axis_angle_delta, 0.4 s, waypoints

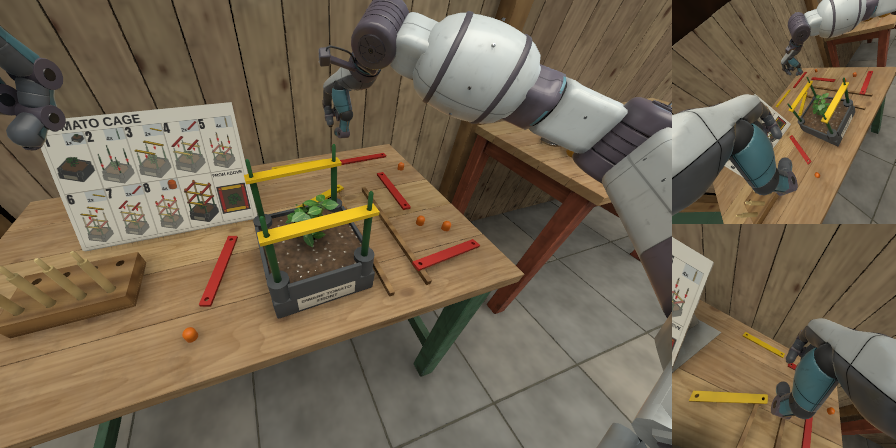R 800 -390 207, 4 8 -100, 97 -23 2, 23, tips 24 28 134, 25 88 135, 9 55 93. L 519 77 395, 0 0 -100, -71 70 0, 23, tips 24 -28 133, 25 -89 135, 9 -54 93. Base. Head -32 43. Camera 248 -44 493, 62 -39 -68, -53 -85 0

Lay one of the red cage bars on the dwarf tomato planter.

right position: 7.3 -10.7 -8.4; rotation: -1.00 -0.01 -0.06 2.9; gripper: 2.3; thumb: 0.0 0.0 0.0; index: -0.1 0.0 0.0; middle: 0.0 0.0 -0.1
left position: 0.0 0.0 0.0; gripper: 2.4; index: 0.0 -0.1 0.0; middle: 0.0 0.0 0.0
base: 0.0 0.0 0.0
head: 0.1 0.0
